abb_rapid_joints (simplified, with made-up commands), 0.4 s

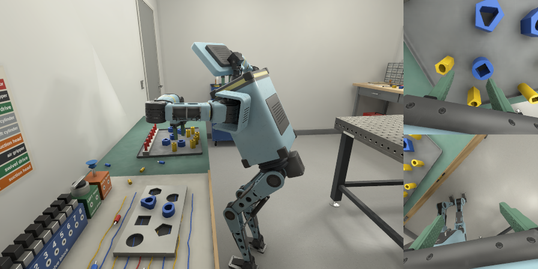R joints 160 66 -86 123 -48 114 -113, 308 -303 332, 0 0 -100, 0 -100 0, 110. L joints 124 46 -96 123 -86 87 78, 413 178 82, -1 0 -100, 1 -100 0, 64. Torso joints 401. Base. Camera -347 1202 528, 48 -81 -33, -87 -49 -4
T_ROB_R: MoveAbsJ [160.3,66.2,-85.7,123.3,-48.5,114.4,-112.8], v10, fine, tool0;
T_ROB_R: g_MoveTo 110.0;
T_ROB_L: MoveAbsJ [123.5,45.7,-95.7,123.2,-86.3,87.0,77.7], v10, fine, tool0;
T_ROB_L: g_MoveTo 64.1;
Set_torso [400.6];
Set_base [0.0,0.0,0.0];

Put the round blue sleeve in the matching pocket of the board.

T_ROB_R: MoveAbsJ [160.2,66.4,-85.7,123.4,-48.5,114.3,-112.9], v10, fine, tool0;
T_ROB_L: MoveAbsJ [121.2,40.9,-96.3,120.4,-88.7,85.3,79.8], v100, fine, tool0;
Set_base [-0.1,0.0,0.0];
